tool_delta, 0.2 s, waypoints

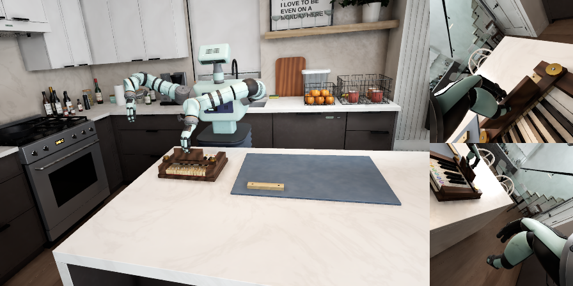R -474 329 1458, 0 100 0, -2 0 -100, 38, tips 13 14 104, 20 64 105, 5 64 105. L -154 420 1150, 3 100 2, 28 -3 96, 5, tips 13 -30 104, 20 -48 106, 5 -48 105. Base. Camera 1450, -3 33 95, 100 8 0

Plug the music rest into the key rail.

R500500500500500500499t500500500i500501500 L501500502500500500495t501488496i498507498m500506497 B500500500
